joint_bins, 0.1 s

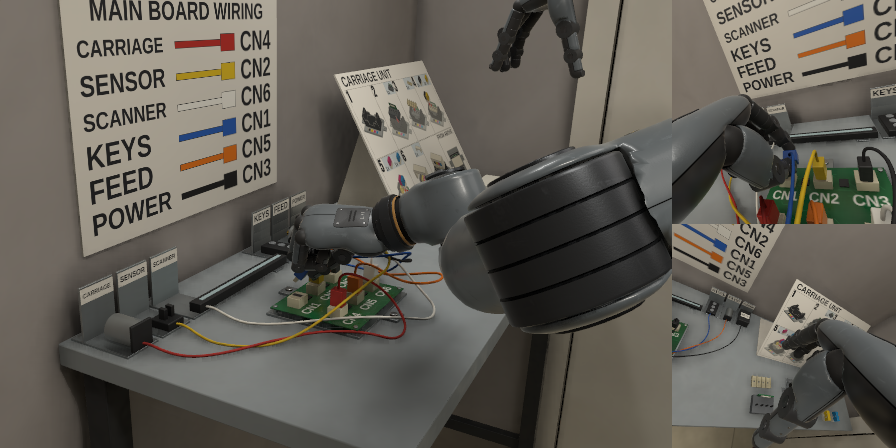R joints 92 51 -61 123 71 -98 89, 505 12 309, 0 0 -100, 100 0 0, 96, tips 17 -13 122, 29 106 123, 6 107 125, -18 107 121. L joints 22 76 -53 119 -6 -70 130, 595 332 63, 55 -1 -83, -59 -71 -38, 0, tips 17 -37 123, 25 -58 125, 6 -45 63, -14 -43 56. Torso joints 608. Base. Camera -30 827 378, 72 -62 -31, -65 -76 3

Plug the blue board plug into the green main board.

128 128 128 128 128 128 128 255 128 128 128 128 128 128 128 128 128 128 128 128 128 131 128 129 130 132 126 0 128 128 128 128 128 128 128 128 128 128 128 128 128 128 128 128
